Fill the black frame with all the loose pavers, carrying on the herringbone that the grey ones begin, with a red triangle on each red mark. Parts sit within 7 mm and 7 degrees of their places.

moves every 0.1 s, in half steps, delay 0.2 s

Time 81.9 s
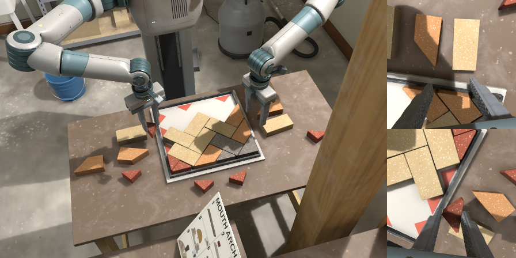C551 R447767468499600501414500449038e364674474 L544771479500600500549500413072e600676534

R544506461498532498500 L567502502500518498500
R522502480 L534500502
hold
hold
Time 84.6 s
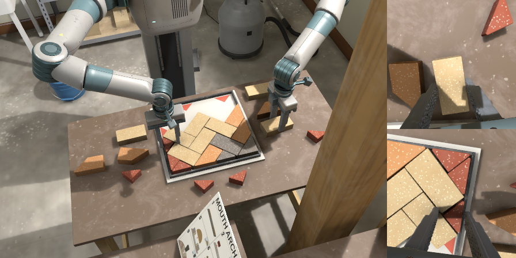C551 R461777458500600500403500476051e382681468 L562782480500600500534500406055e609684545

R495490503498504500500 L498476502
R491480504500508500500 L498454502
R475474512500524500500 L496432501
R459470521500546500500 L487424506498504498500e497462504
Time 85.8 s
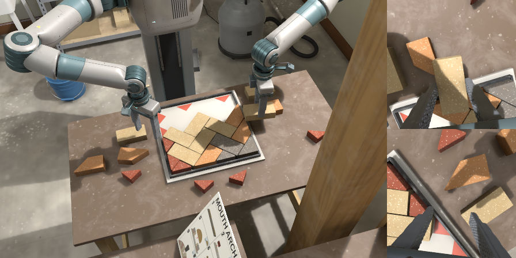C551 R439771467500600499419501559072e359676476 L542766485501600499504499400055e604674539

R436504529500574500500 L364504544502558500500e420498418
R458504521500552500500 L375504540500554502500e420502426
R477502512 L405506531500542502500e435504443
L437504521500528502500e450508460
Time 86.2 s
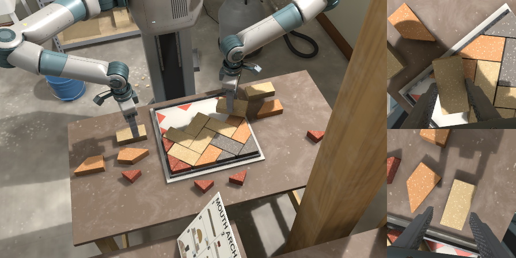C551 R425772473500600499464501593072e345677483 L517767493501600500467500406055e591673525

L469502513500514502500e477504481
L488498508
L497496504500502500500
R502498502500502500500
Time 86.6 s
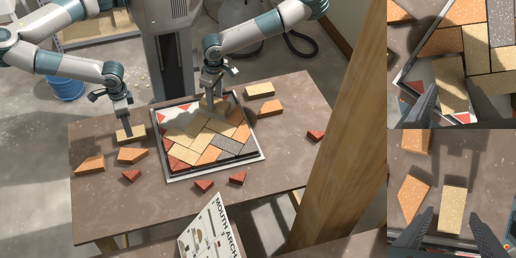C551 R422772475500600499474501597072e342677485 L504768497500600500448500414055e582673517

L500496502
hold
hold
hold
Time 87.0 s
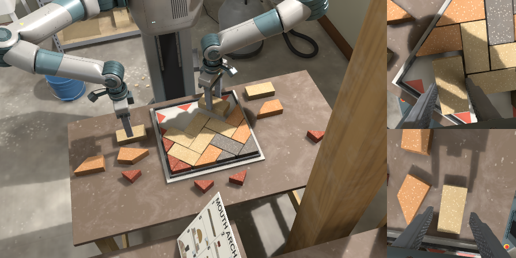C551 R422773475500600500475500597072e342678485 L503768497500600500447500415055e581673516

R502496502 L504496503
R504496503 L504496503
hold
hold
hold
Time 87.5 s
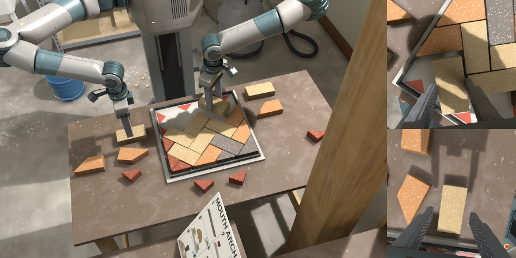C551 R422772475500600500475500597072e342678484 L503768497500600500448500415055e581673517

L502512500
R502502502 L503528496
R501518504500498500500 L501538492
R501538504 L502538488500502502500
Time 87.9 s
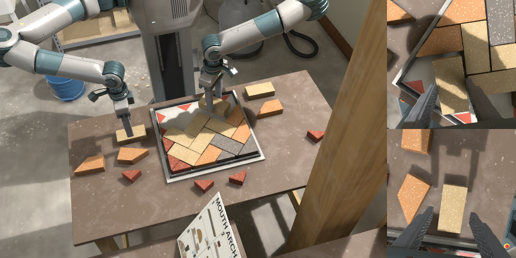C551 R422772475500600500475500597072e343678484 L504769497500600500448500415055e581673517

R501548506 L502530488
R501544504 L502522488
R501530504500500500500
R500518502 L500502500
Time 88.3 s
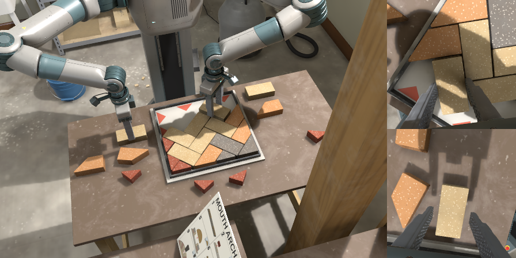C551 R423779475500600500474500597072e343681483 L504776495500600500447500415055e581679515

R500508502
R500502502500500500460e505496497 L502500502500500500513
R502500502500500500460
R502498500500500500460 L502500502
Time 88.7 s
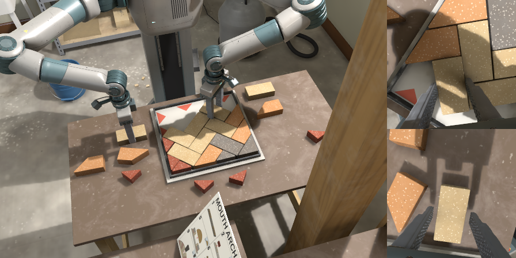C551 R423782475500600500474500597071e344684483 L504777494500600500447500415057e581680515

R502498502500500500490
R502498502500500500490
R502498502500500500490
R502494502 L502498502500500500504
R502476502 L504490503500498500500
R502454502 L509482508500496500500
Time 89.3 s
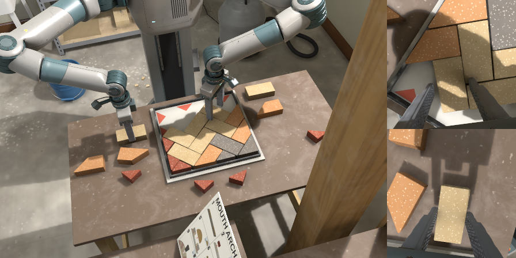C551 R422782475500600500474500597055e344683482 L504777494500600500447500415068e581680515

R504434503498502500500 L527472521500488500500
R511426506498506502500 L550472538500478500500
R532432512500516502500 L579474555500464500500e573482567
R558444519500528502500e553464475 L599480567500454500500e592486586
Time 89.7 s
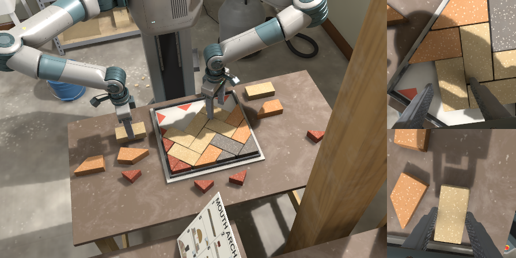C551 R422777475500600501475500597055e343680483 L505775495500600500449500414072e583678516

R588462529500546500500e583470459 L612486574500448500500e598492606
R609478537500558500500e609478449 L617492579500448500500e600504618
R623490539500566500500e626488444 L618498579500448500500e596510630
R625498540500568498500e638496448 L616502579502448500500e588516639
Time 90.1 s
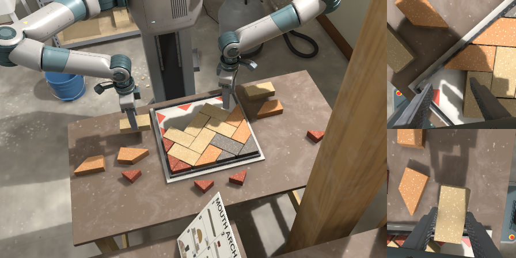C551 R430767478499600500489500599055e350674480 L521772505500600500471500404072e597676530

R621504539500566498500e632500458 L608504575502450498500e578520637
R609506539498560498500e620504467 L599504569502454498500e565522632
R582506530498548498500e596506477 L575506555500464498500e543520606
R555504520498532498500e565506488 L550504538500474498500
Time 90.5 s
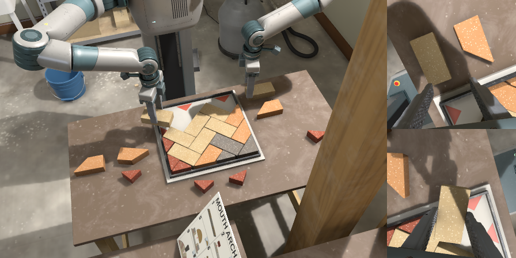C551 R452767484499600500529500596055e373672471 L541772518499600500502500400072e614678554

R527500509500518498500 L525502519
R509500504
L500498502
hold
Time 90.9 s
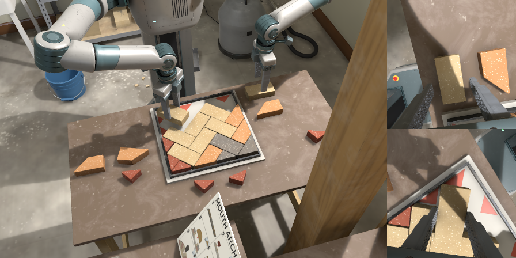C551 R464768488499600500550501587055e386673468 L552773525499600500520500402072e620681570

L500498502500500500500
hold
L498498502
hold
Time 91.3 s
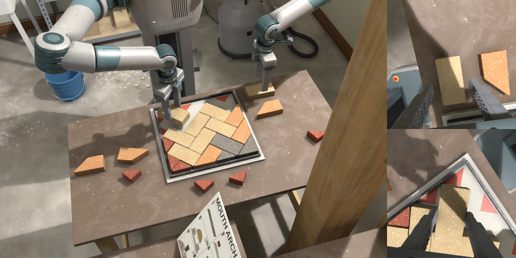C551 R464769488500600500551500586055e387673468 L552773525500600500520500402072e620681570

hold
R496496501 L496496501
R494496501 L494496501
hold
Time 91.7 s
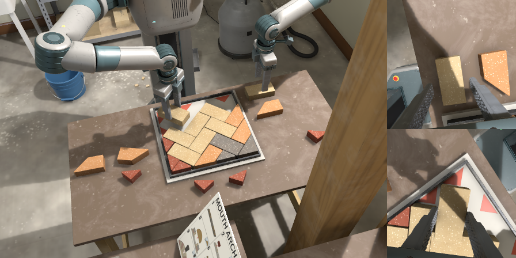C551 R464769488500600500551500586055e387673468 L552773525500600500521500402072e620681570

L494498501
hold
hold
hold
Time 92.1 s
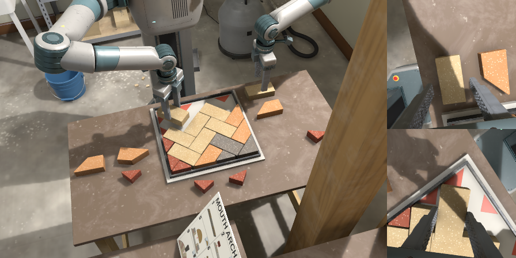C551 R464769488500600500551500586055e386673468 L551773525500600500521500402072e620681570

R498510498 L498516502
R499524494 L499534504
R500536488 L499546504
R503534484 L500542502
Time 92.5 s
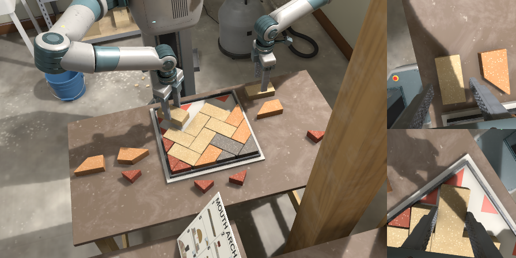C551 R464770487500600500551500586055e386673468 L551774525500600500521500402072e620681569

R503530486 L498530502
R500522492 L498518502
R498514498 L497508504
R498508500500502500513 L497502504500500500460
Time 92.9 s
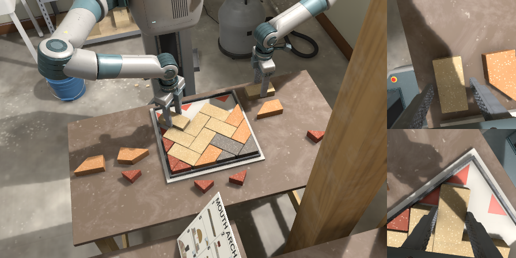C551 R464776485500600500551500586055e387678467 L551781525500600500521500402072e620685568

R498502502 L498498502500500500460
L498498502500500500460
L498498502500500500490
L498498502500500500490
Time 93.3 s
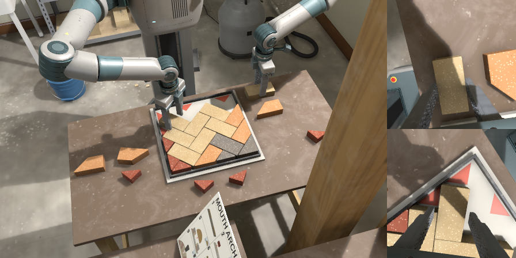C551 R464778484500600500552500586069e387680467 L551782526500600500521500402055e620686567

L498498502500500500490
R498498502500500500504 L498494502
R494490499500498500500 L498476502e498482500
R489482496500496500500 L498454502
R468474484498492500500e464478508 L494434499
R442472471498486500500e436476515 L486426497500496498500
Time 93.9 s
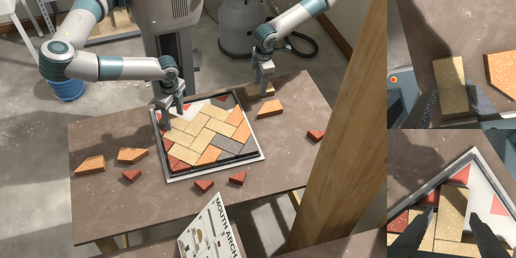C551 R464777484499600500551500586072e387680467 L551782526499600500521500402055e620686568

R411474453500476500500e406482523 L463432489500488498500
R389478441500470500500e382490533 L437444480500480498500
R374484432500466500500e372496541 L402462468500470500500
R371492427500464500500e375502546 L379478461500462500500
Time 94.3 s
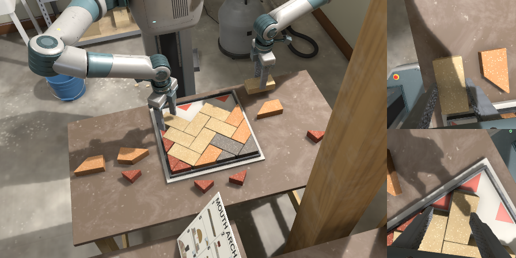C551 R457773480500600500545501590072e378676469 L550771525500600500523500403055e619679567

R371496429500464500500e381506551 L364490456500456500500
R371498429500464500500e392508553 L358494455498454502500
R371498429500464502500 L358496455498454502500
R371496429500464502500 L358496455498452502500
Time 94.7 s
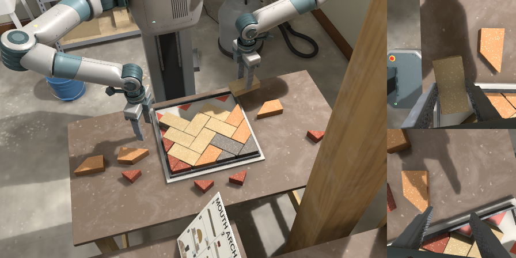C551 R435771468500600500525500597072e355676477 L531766519501600501543500410055e607674545

R373498429500464502500 L358498455500452502500e370504380
R373500429500464502500 L360502455500454502500e369504394
R378504433498466502500 L366504457500456502500e373508409
R389504441498470502500 L379506461498460502500e383508427
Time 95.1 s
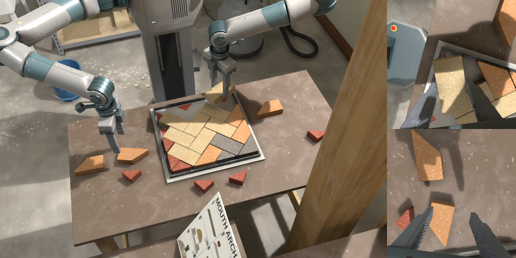C551 R413771455500600501504499600072e338678487 L507766510501600500566500425055e586673521

R415504454498476502500 L408504471498468502500
R445502469500484502500 L439502480498478502500
R472498485500490502500 L469500490
hold
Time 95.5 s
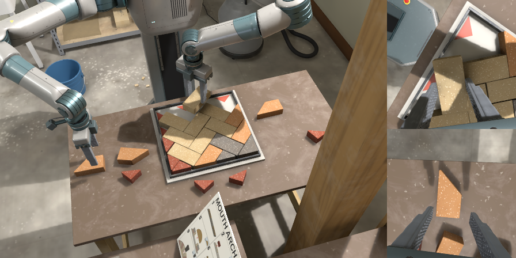C551 R393773444500600500485500599072e329680494 L485768503501600500583500444055e565674507

hold
L502496502500500500500
hold
hold
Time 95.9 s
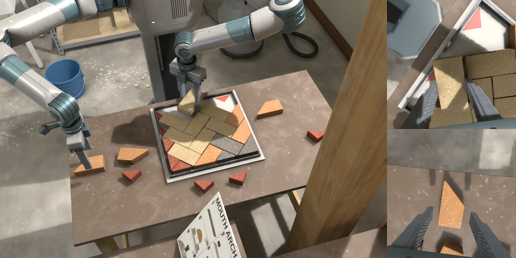C551 R390773442500600501481499598072e328681495 L481768502500600500585500448055e562674505

R502498502
R504498503 L504496503
R507498503 L507496503
hold
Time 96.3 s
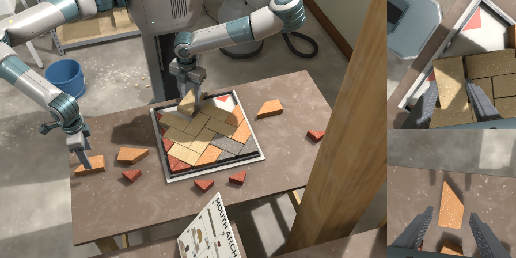C551 R389773442500600500481500598072e328681495 L481768502500600500585500448055e561674505

hold
hold
hold
R499516504 L500512500
R499534506498500498500 L499526496
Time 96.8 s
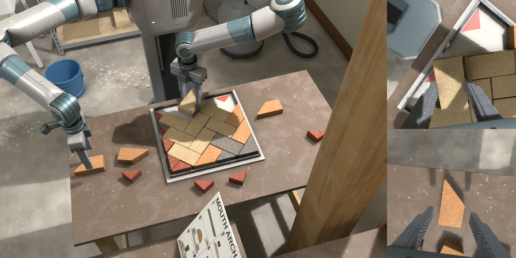C551 R390773442499600500481500598072e328681495 L482768502500600500585500448055e562674505

R499546506 L502536490
R499542504 L505534485
R501530504e510510490 L506530489
R502518502 L505524495
